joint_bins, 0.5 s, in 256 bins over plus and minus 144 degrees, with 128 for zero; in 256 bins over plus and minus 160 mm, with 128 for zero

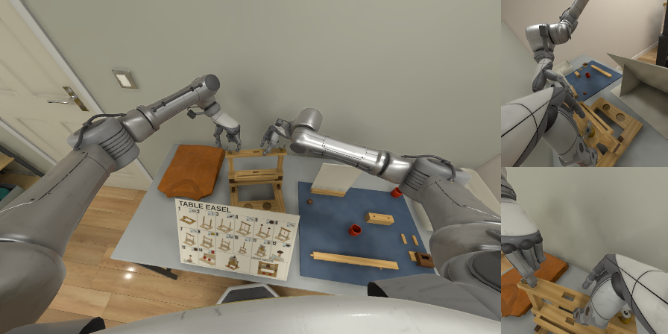R joints 43 48 -55 106 48 -52 75, 666 -122 265, -15 53 -84, 99 1 -16, 24, tips 14 23 134, 17 79 135, 7 47 80, -11 43 71. L joints 70 24 -59 60 106 -83 -63, 670 24 280, -15 8 -99, 34 94 2, 40, tips 12 -12 134, 16 -89 135, 6 -47 80, -11 -43 71. Torso joints 882. Base. Camera 134 -10 824, 61 -6 -79, -11 -99 0

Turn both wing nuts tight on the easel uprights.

141 132 123 120 160 128 73 32 129 132 129 128 123 128 127 128 128 128 128 129 128 135 123 145 118 144 169 99 128 128 128 128 128 128 128 128 128 128 128 128 127 128 128 128
